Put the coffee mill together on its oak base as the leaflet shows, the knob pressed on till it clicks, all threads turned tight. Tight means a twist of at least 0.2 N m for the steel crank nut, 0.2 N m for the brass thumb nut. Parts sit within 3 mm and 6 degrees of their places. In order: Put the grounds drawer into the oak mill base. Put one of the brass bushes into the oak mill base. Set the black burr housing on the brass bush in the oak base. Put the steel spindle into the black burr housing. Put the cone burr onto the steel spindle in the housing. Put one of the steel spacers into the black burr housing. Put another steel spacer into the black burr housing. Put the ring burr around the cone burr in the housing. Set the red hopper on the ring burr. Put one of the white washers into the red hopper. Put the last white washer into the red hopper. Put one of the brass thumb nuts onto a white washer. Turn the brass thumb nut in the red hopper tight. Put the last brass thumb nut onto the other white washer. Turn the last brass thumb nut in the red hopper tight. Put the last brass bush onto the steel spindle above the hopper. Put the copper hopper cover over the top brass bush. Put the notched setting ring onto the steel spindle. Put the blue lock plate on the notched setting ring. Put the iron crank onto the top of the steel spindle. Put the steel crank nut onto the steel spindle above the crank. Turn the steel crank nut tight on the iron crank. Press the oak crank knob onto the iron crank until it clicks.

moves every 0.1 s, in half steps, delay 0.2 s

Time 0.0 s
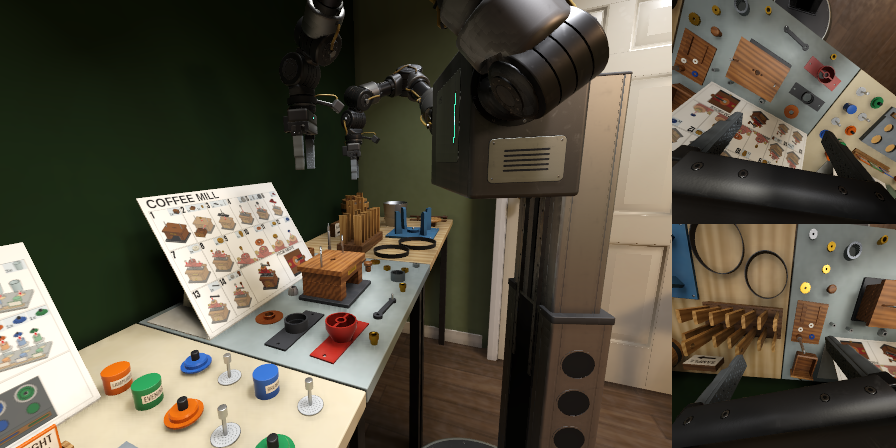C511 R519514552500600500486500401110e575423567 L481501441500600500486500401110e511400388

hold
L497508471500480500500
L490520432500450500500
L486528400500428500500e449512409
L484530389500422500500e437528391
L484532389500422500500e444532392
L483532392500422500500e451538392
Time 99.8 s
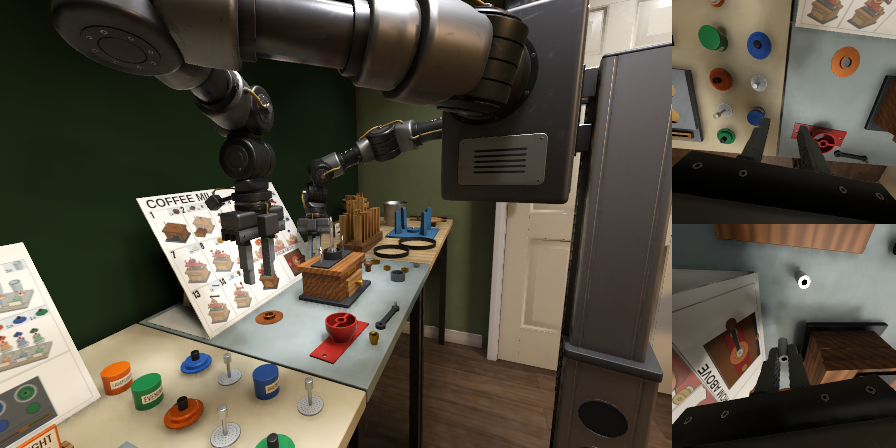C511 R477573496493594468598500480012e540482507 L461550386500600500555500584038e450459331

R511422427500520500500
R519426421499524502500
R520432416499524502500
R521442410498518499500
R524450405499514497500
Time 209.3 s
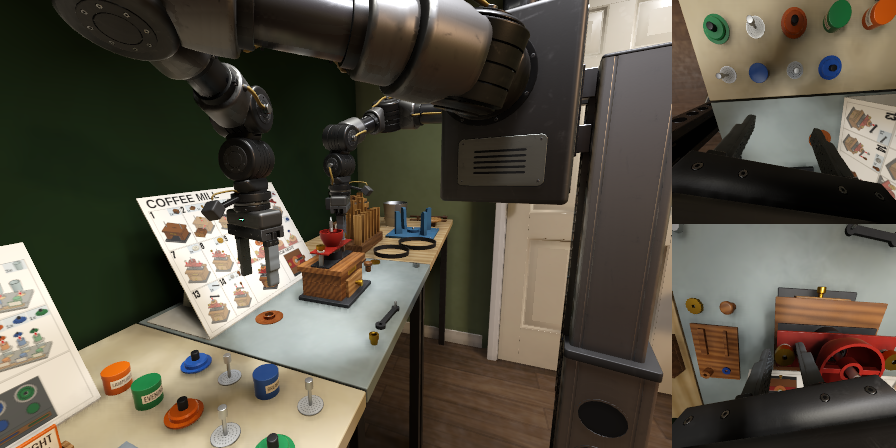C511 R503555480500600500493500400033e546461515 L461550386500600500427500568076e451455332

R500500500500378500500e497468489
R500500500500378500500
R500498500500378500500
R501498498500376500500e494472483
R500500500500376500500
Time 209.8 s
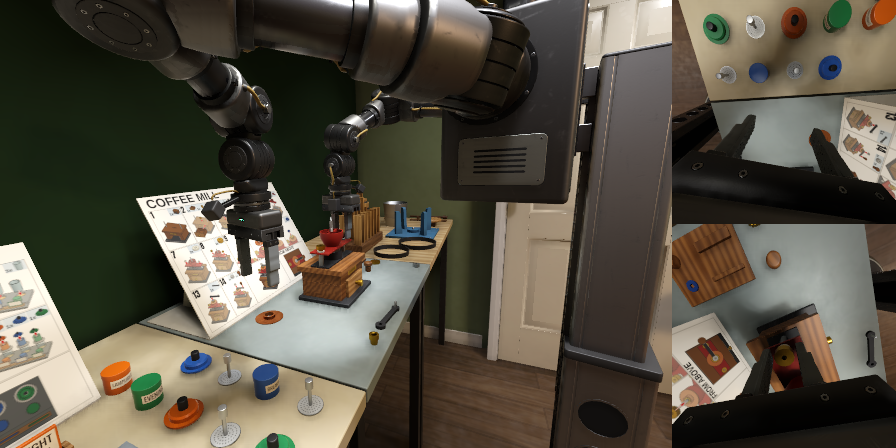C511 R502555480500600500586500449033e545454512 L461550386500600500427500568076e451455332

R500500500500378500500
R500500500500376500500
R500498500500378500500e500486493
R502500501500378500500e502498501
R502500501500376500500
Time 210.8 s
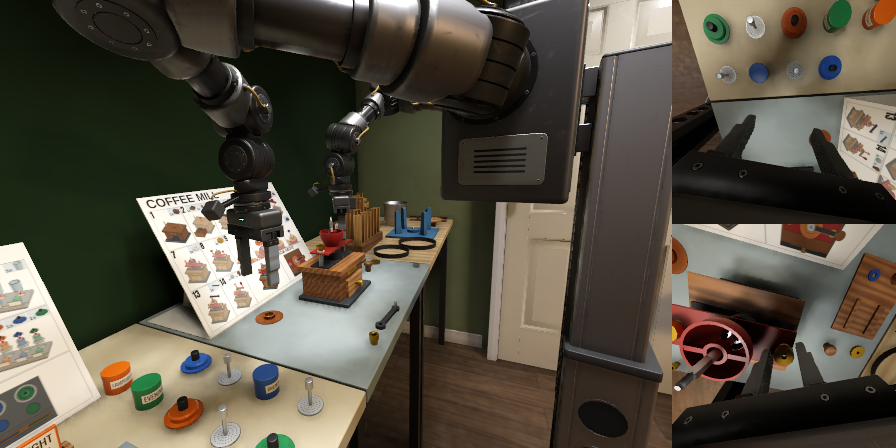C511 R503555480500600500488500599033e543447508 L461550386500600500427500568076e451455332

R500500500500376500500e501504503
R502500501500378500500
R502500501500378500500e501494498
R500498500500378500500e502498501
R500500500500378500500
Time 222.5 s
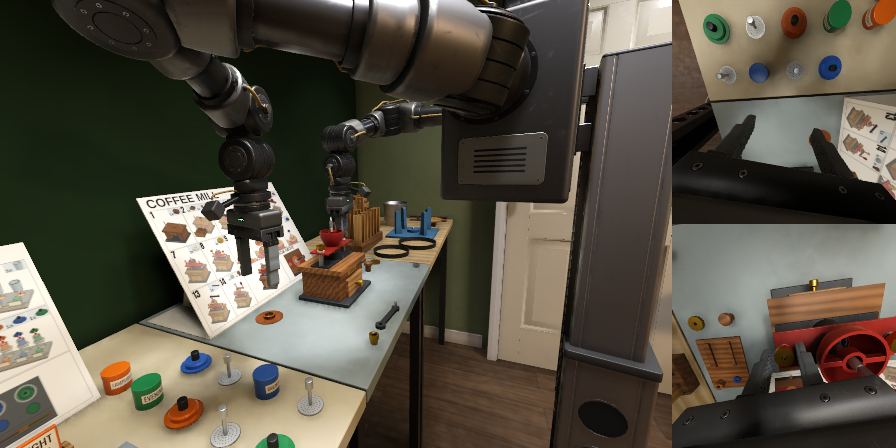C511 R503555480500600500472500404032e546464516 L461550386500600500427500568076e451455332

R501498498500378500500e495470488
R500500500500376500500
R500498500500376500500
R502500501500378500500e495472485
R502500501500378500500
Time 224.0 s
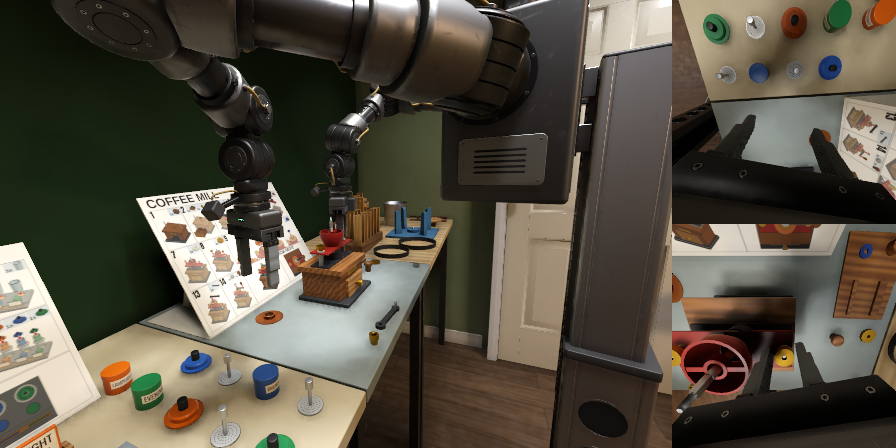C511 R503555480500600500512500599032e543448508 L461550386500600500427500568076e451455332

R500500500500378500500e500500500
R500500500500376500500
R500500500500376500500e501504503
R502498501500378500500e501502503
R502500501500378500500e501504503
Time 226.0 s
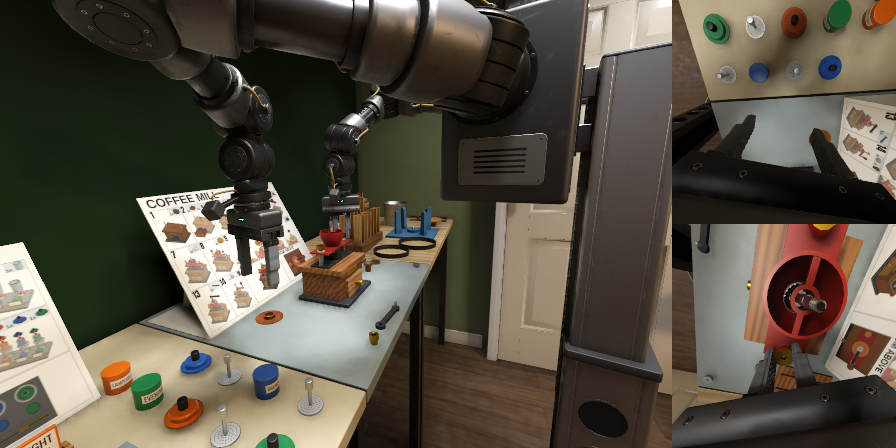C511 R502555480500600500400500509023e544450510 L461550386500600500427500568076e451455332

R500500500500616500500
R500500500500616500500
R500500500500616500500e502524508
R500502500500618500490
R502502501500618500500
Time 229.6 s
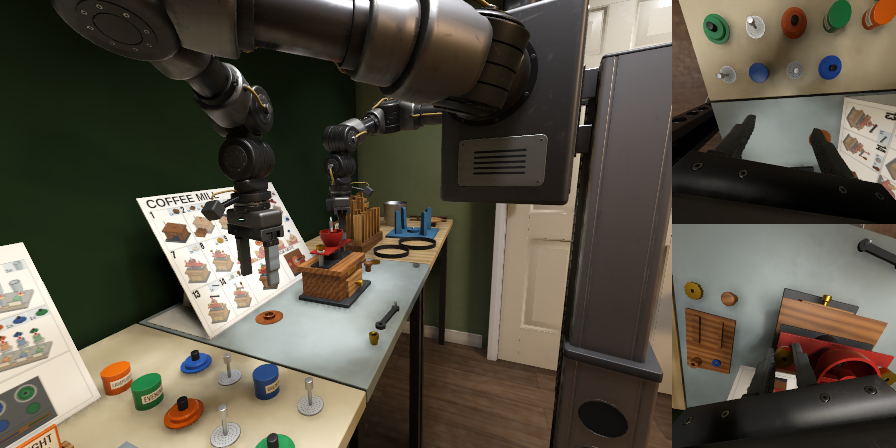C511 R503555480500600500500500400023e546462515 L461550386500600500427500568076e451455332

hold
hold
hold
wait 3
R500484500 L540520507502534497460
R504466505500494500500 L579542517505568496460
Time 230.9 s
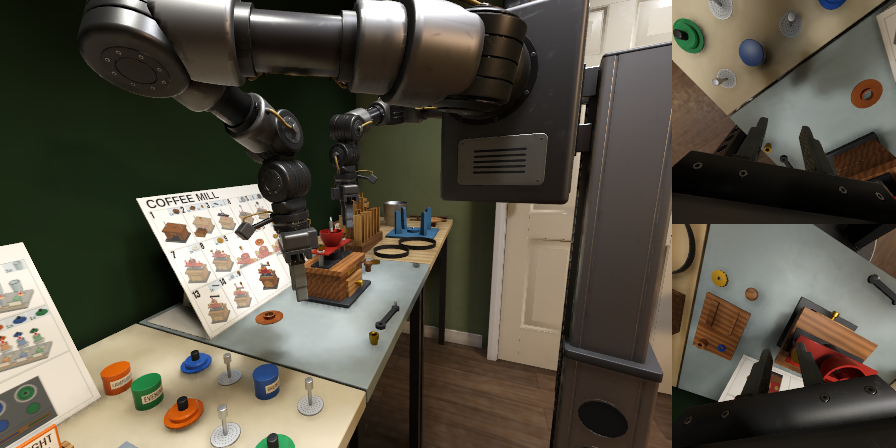C511 R509547488500600501530501405033e551454521 L482561390507600502480500598038e448461342

R564510596500418500500e578486556 L596552515499584490500
R564510596500418500500e582490554 L597554513496584491500
R567510595500418500500e578490544 L591554512495578492500
R568508596500418500500 L570548511498550496500
R566508593500424500500 L546540509
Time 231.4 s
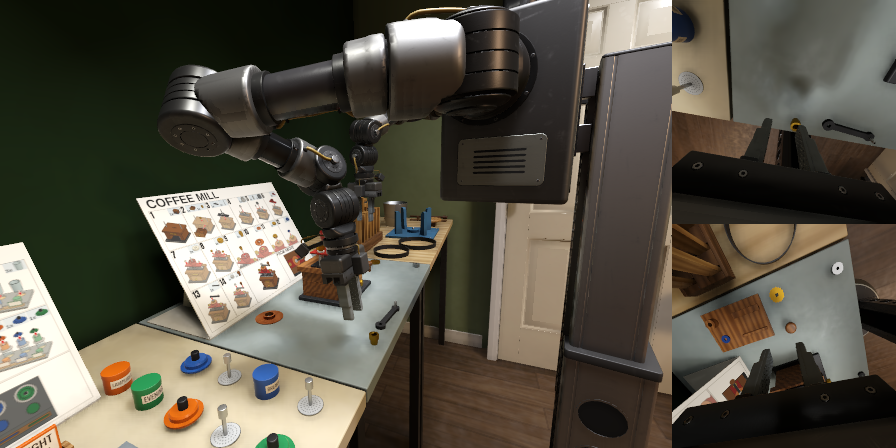C511 R526548514500600500586500449033e572450537 L507575394513599491554500584034e449478371

R551506575502450501500e566510530 L521524503
R537504552e551520523
R519502527e528514512
R506500510e508506502
Re500500500
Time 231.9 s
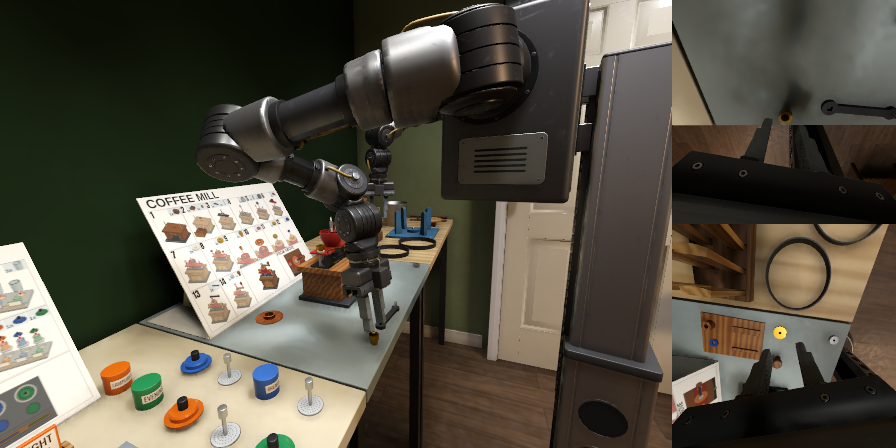C511 R540550533499600500600501491033e591451545 L516582395512599489566500575034e455488385

hold
hold
L501520498
L502538501
L500536500
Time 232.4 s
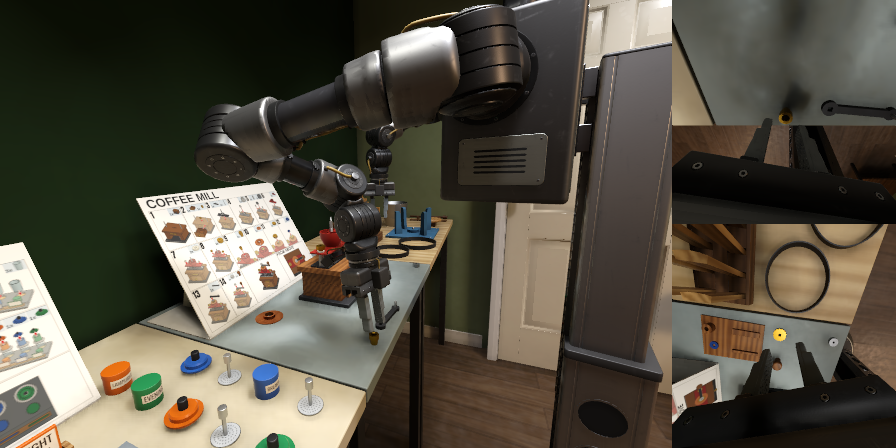C511 R540550533499600500600501491033e592451546 L515582395512599489565500576034e454488385

L499520502
L500508500
hold
hold
L500498500501500498478
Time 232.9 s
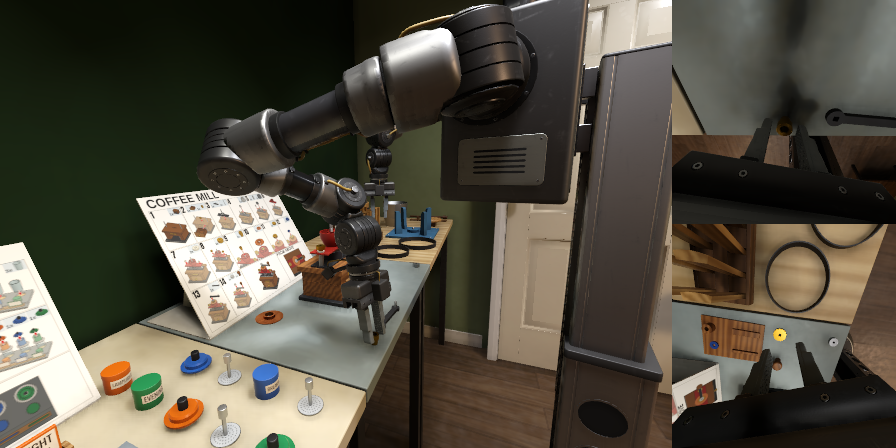C511 R540550533499600500600501491033e592451546 L516589395513599489565500576034e455494383

hold
hold
hold
hold
hold
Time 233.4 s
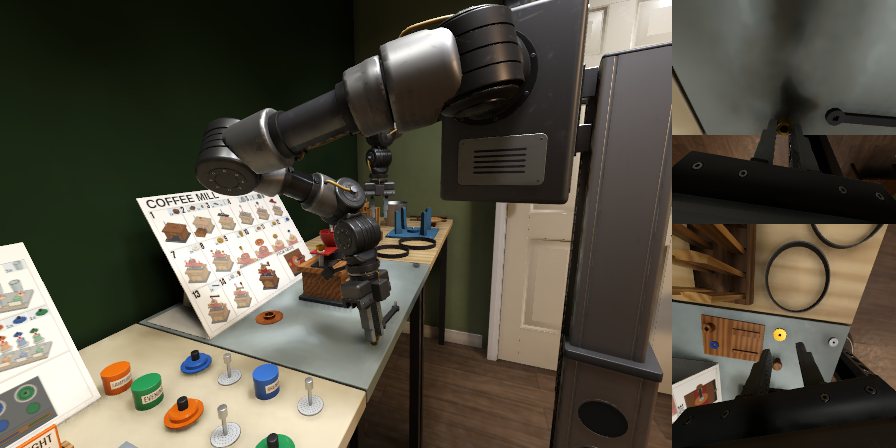C511 R540550533499600500600501491033e592451546 L516589395513599489565499576020e455494382

L500472500
L498440503497502501500
L494418522e496416537
L489410547
L480412569500500500500
L475422581
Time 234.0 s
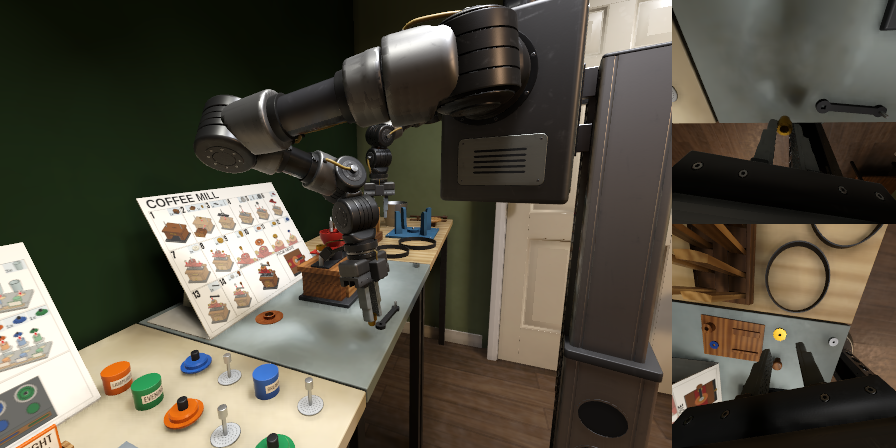C511 R540550533500600500600500491033e592451546 L515576398513599489566500575020e454485386

L473430589
L472432590
L473432589
L474430591e523434528
L474432591e527438530
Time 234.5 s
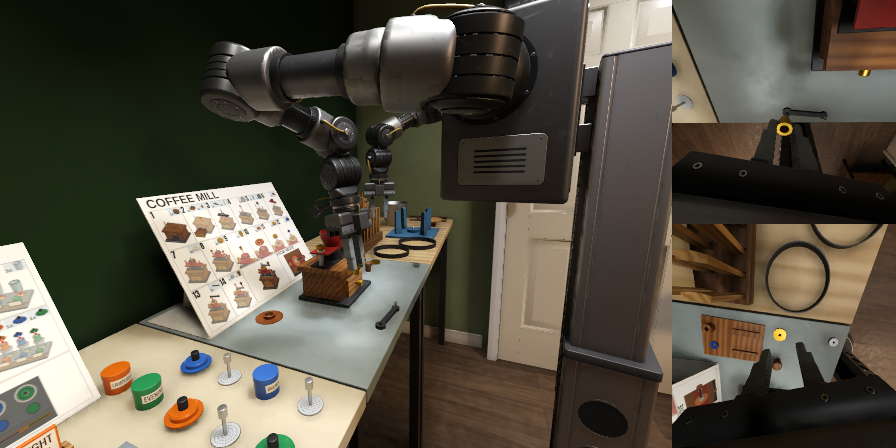C511 R540550533500600500600500491033e592451546 L508556420513598488566500575020e456462393

L475434590e530444532
L474432591
L472432590
L472432590
L474438587
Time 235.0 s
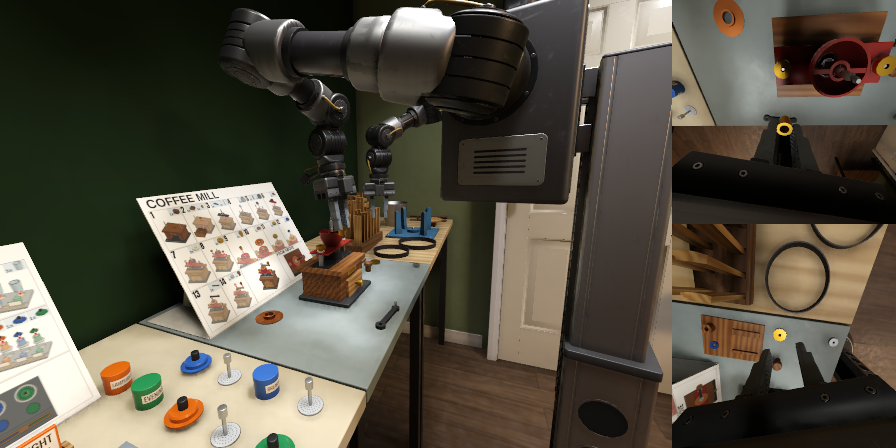C511 R540550533500600500600500491033e592451546 L501538444513598488566500575020e464447401

L479456574e549462543
L484478554e542468534
L490492529e525482520
hold
hold
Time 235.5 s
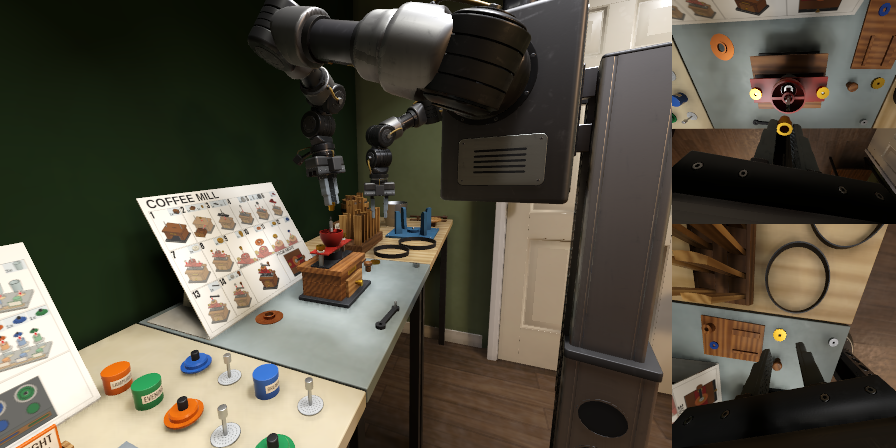C511 R540550534499600500600501491033e592451546 L496526463513598488566500575020e475437412

hold
hold
L499518502
L499534502
L499534502
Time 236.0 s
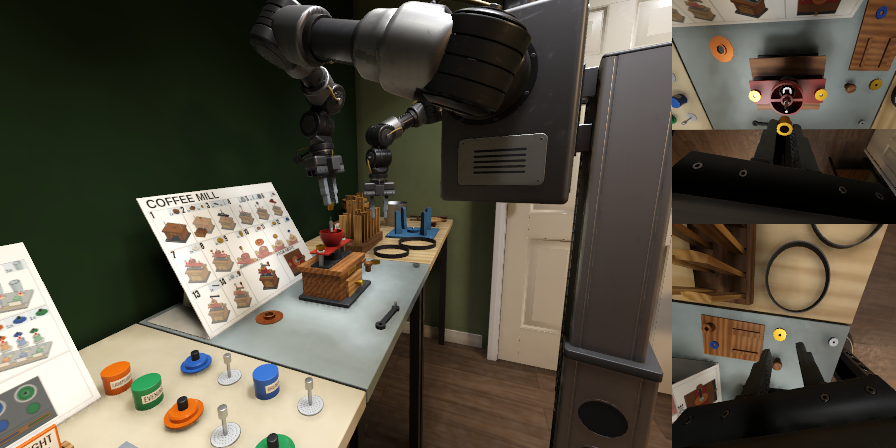C511 R540550533499600500600501491033e592451546 L496527463513599489566500575020e476436413

L499522502
L500514500
L501512498
L501512498
L500514500
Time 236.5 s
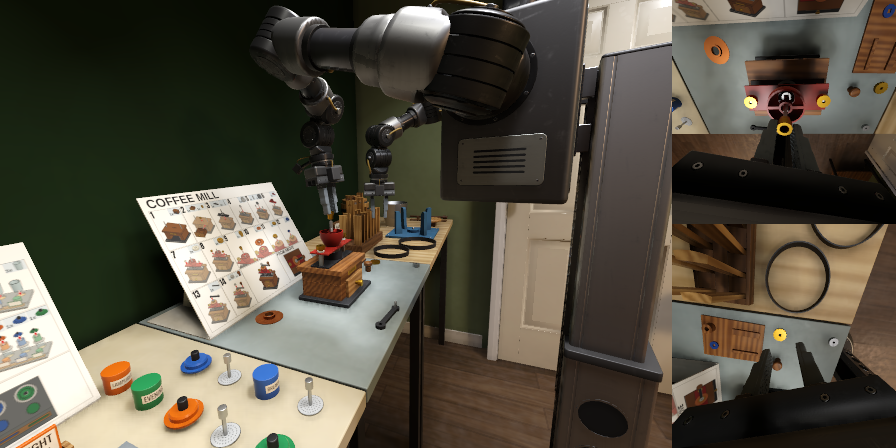C511 R540550533500600500600500491033e592451546 L495533464513599489566500575020e476441414

L500520500
L500526500
L500524500
L501518498
L500512500
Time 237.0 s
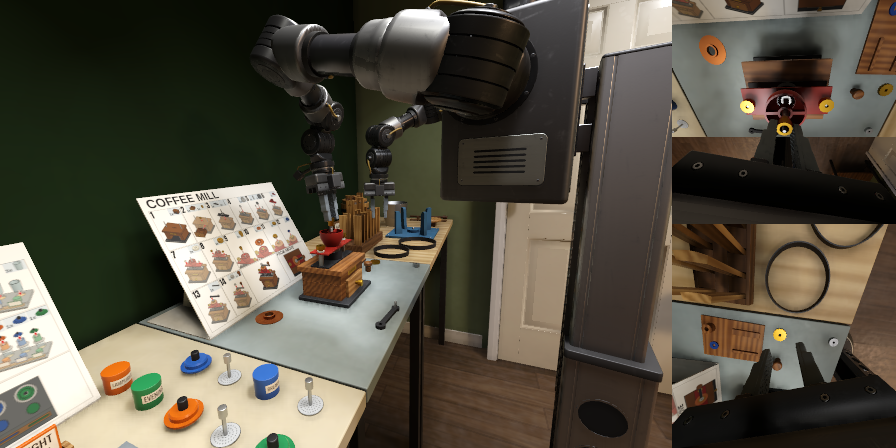C511 R540550534499600500600501491033e592451546 L495539464513598489566500575020e475444415

L500510500
hold
hold
hold
L501502498
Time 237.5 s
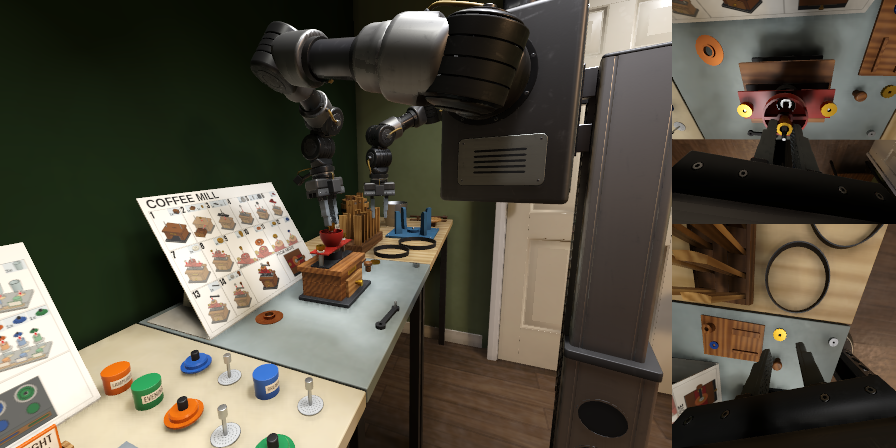C511 R540550534499600500600501491033e592451546 L495541464513599489566500575020e475447416

L501504498
L500506500
L500506500
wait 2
L500484500
L500464500
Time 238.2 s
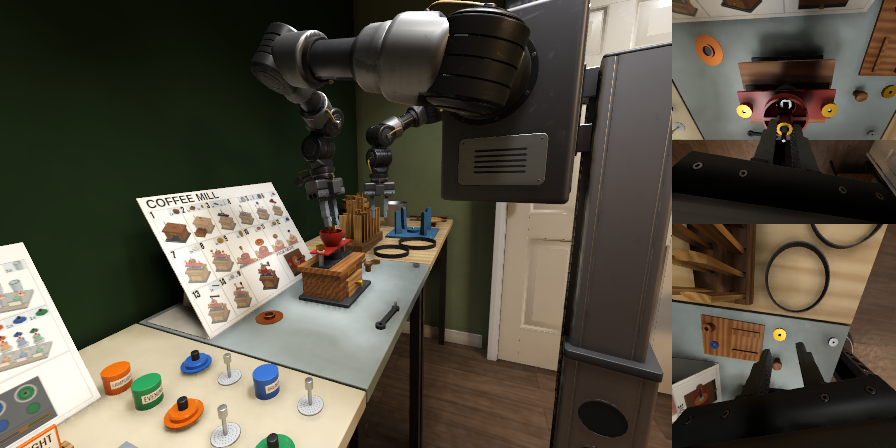C511 R540550533499600500600501491033e592451546 L495542464513599489566500575020e475447416

L500448500
L501446498
L502446497
L502450497
L499470497
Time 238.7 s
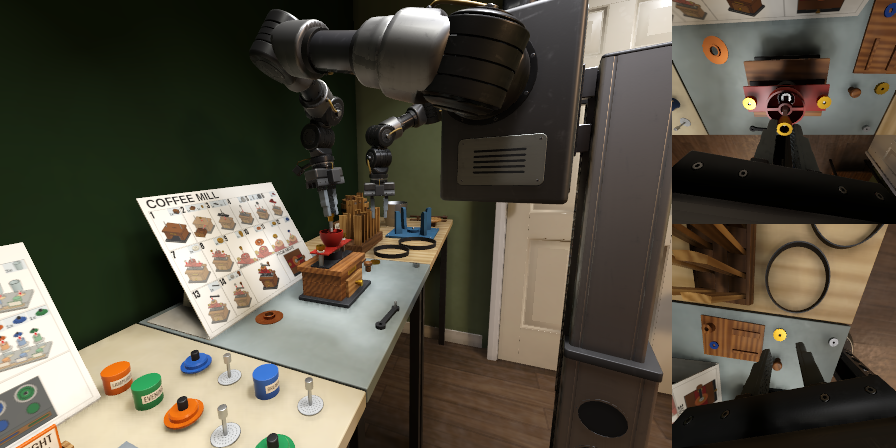C511 R540550533500600500600500491033e592451546 L495533464513599489566500575020e475441414

hold
L500500500
hold
hold
L499516502
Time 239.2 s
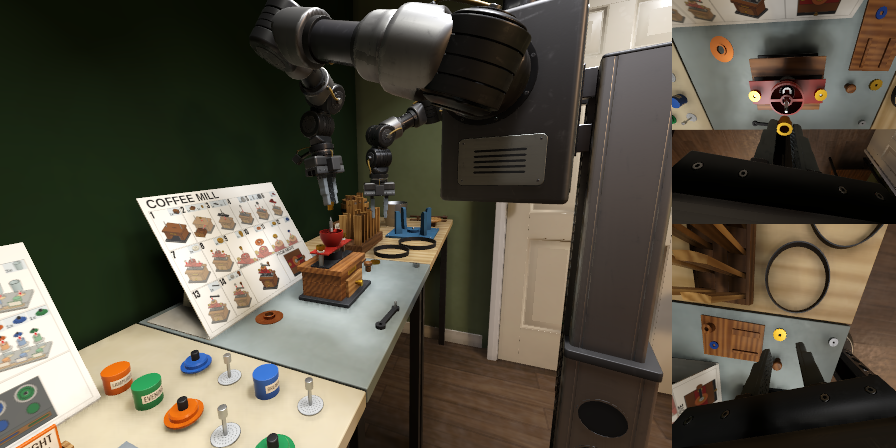C511 R540550534500600500600500491033e592451546 L495526463513598489566500575020e476437413

L498530503500498500500
L498532503
L496522502
L498514499e501502503
L501510498
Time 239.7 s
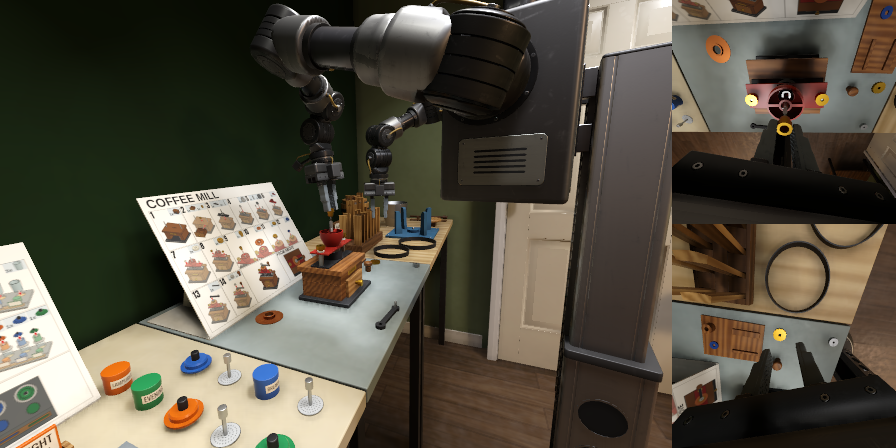C511 R540550534499600500600501491033e592451546 L495532464513598489565500576020e476440414

L503510499
L500516500
L498522499
L498528499
L500524500
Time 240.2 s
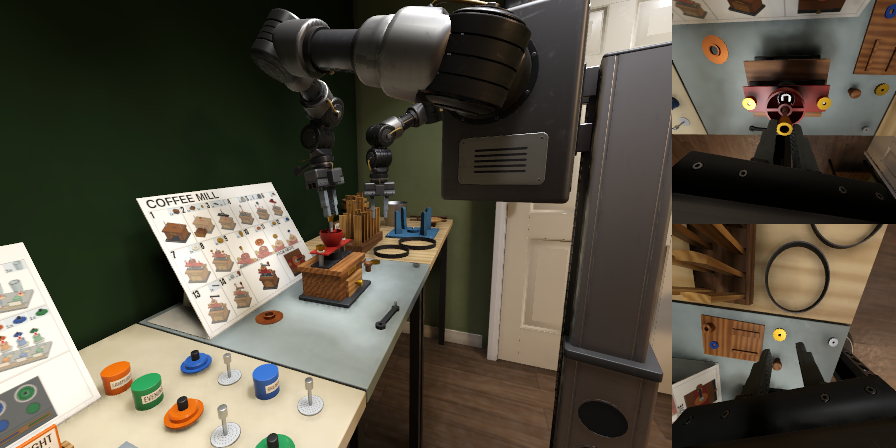C511 R540550533499600500600501491033e592451546 L495535464513598489565500576020e475442415

L502516501
L502510501
L501510498
hold
hold
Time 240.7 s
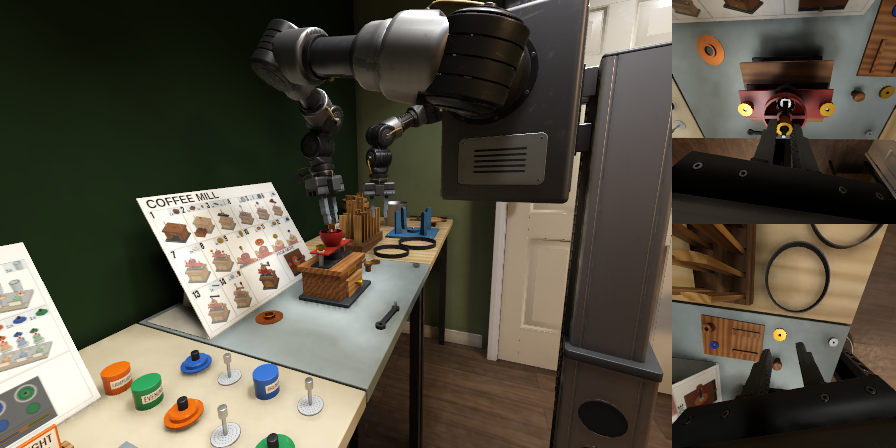C511 R540550533499600500600501491033e592451546 L495540464513598489565500576020e475446416

hold
L500500500
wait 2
L500504500
L500506500
L500506500
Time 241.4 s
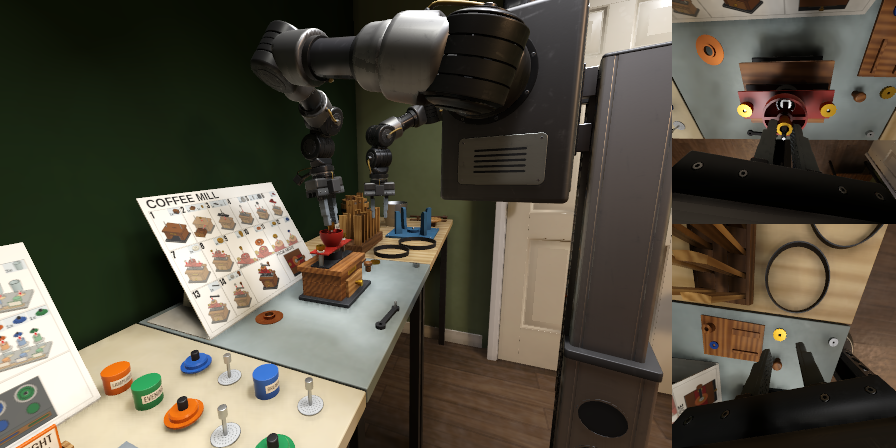C511 R540550533499600500600501491033e592451546 L495541464513598489565500576020e475446416

L500504500
hold
hold
hold
L501482498
L501462498
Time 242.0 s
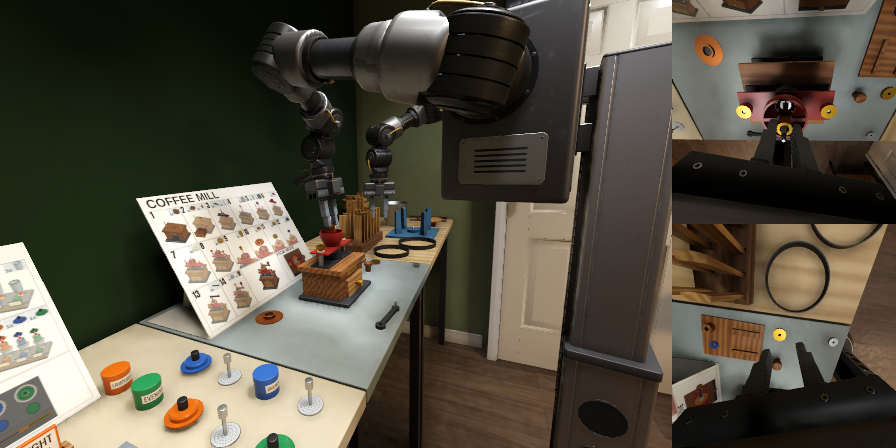C511 R540550533499600500600501491033e592451546 L495542464513599489565500576020e475447416

L500448500
L501446498
L502448497
L503452495
L502470497
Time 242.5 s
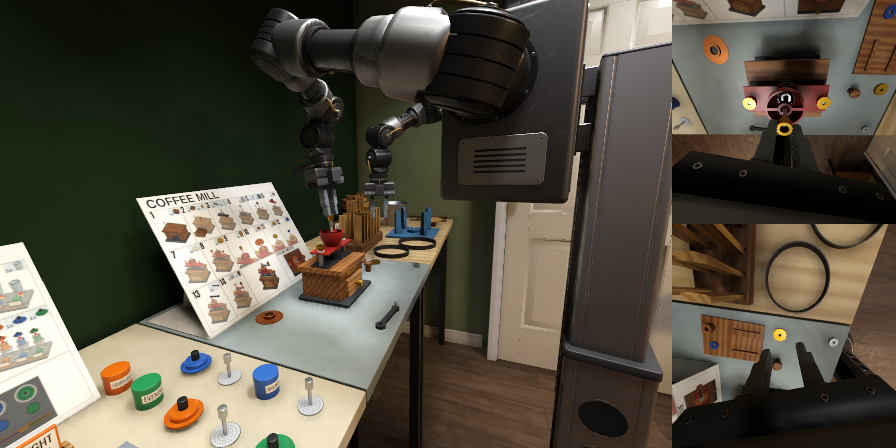C511 R540550533499600500600501491033e592451546 L495533464513599489565500576020e475441414

hold
L500500500500502500500
L500500500
hold
L500508500
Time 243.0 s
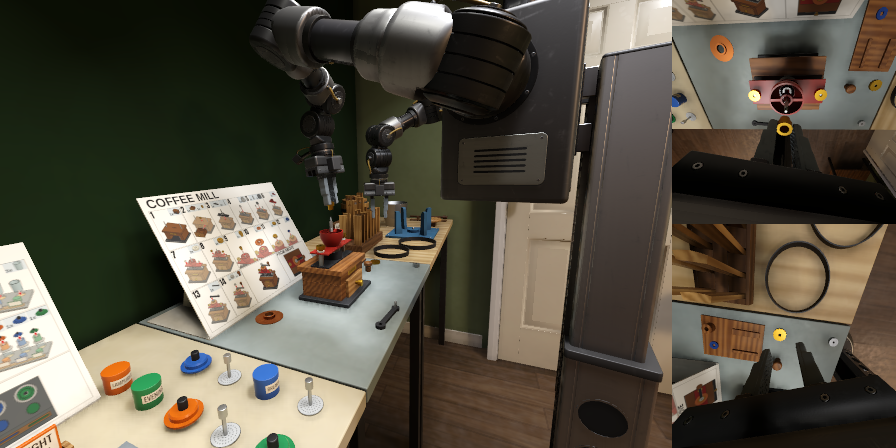C511 R540550533499600500600501491033e592451546 L496526463513599489566500575020e476436413

L496524502
L495532504
L496526502
L499516502
L501512498
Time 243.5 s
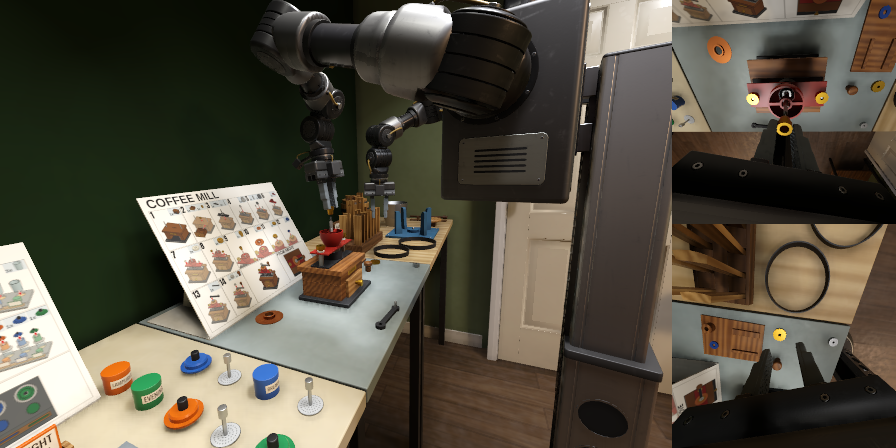C511 R540550533499600500600501491033e592451546 L495530464513598489566500575020e476439414

L501512498
L500512500
L500516500
L500526500
L500528500
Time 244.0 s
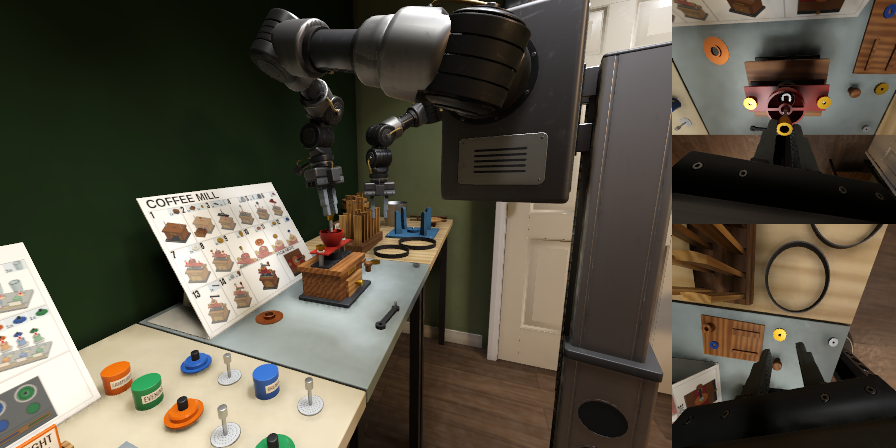C511 R540550533499600500600501491033e592451546 L495534464513599489566500575020e475442415

L500520500
L500514500
L501512498
L501508498
hold
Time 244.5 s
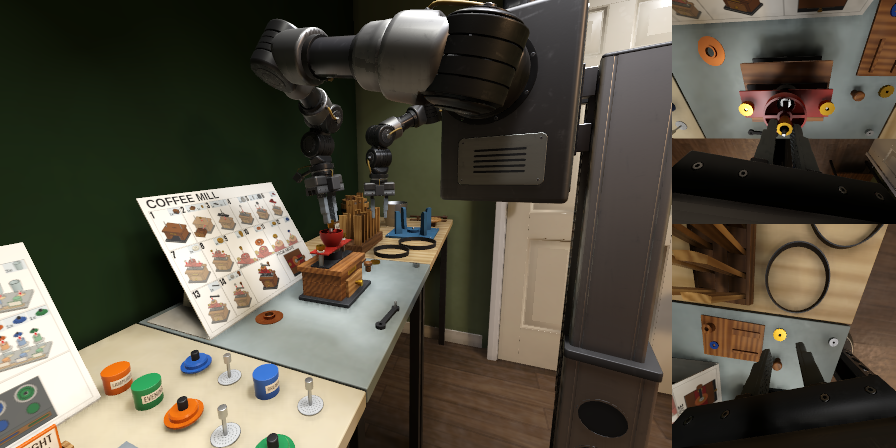C511 R540550534499600500600501491033e592451546 L495540464513599489566500575020e475446416

L500500500
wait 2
L500502500
L500504500
L500506500
L500506500
